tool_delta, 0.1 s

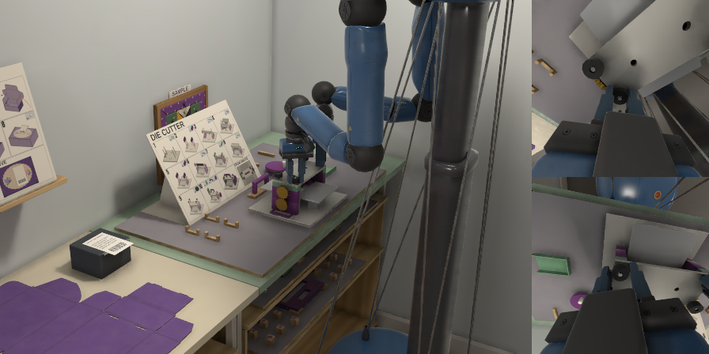R 186 856 2137, 0 100 0, -19 0 -98, 34. L 99 857 1993, 0 100 0, 98 0 20, 25. Base. Camera 1001, 0 39 92, 100 -1 0

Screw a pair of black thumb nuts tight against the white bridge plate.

R500500500500500500466 L500500499500500500475 B500500500
